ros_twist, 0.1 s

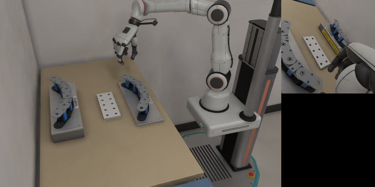R 522 -200 163, 1 0 -100, 83 55 1, 39, tips 20 25 169, 21 109 172, 9 62 105, -14 57 94, -30 56 85. Base. Camera 809 1116 828, -22 -81 -55, -96 27 0

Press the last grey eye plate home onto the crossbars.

twist: {linear: {x: -0.030, y: -0.176, z: 0.087}, angular: {x: 0.02, y: 0.10, z: 0.08}}
gripper: {position: 0.043}
thumb: {thumb_x: 0.000, thumb_y: 0.000, thumb_z: 0.000}
index: {index_x: -0.010, index_y: 0.046, index_z: 0.024}
middle: {middle_x: 0.000, middle_y: 0.000, middle_z: 0.000}
ring: {ring_x: 0.000, ring_y: 0.000, ring_z: 0.000}
little: {little_x: 0.000, little_y: 0.000, little_z: 0.000}
cmd_vel: {linear: {x: 0.000, y: 0.000}, angular: {z: 0.00}}
